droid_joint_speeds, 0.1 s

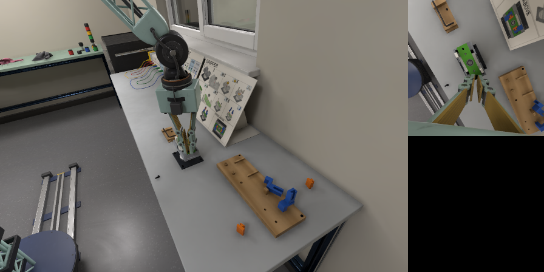R joints 15 54 90 0 35 -71, 870 -222 99, 1 0 -100, 83 -56 1, 8. Torso joints 168. Base. Camera 695 -781 557, 32 75 -58, 89 -45 -8

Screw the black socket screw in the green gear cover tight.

[-0.02, -0.01, 0.03, -0.02, -0.04, 1.58, 1.00, 0.000, 0.000, 0.000, 0.00]
